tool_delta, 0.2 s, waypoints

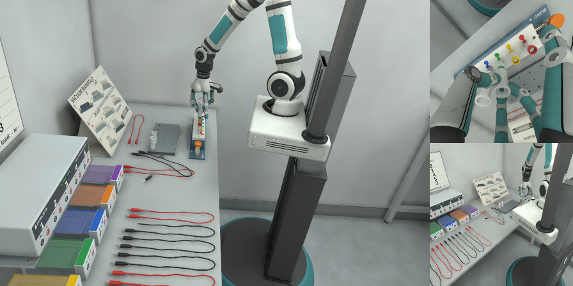R -8 662 1351, -1 100 0, -100 -1 -1, 15, tips 0 -14 143, 89 -29 145, 9 13 145, -9 13 145, -89 -29 145. Base. Camera 843, 5 53 84, 100 -9 0

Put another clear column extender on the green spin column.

R501497512501500500485t500528478i500500500m483476479r517477480l500500500 B500500500
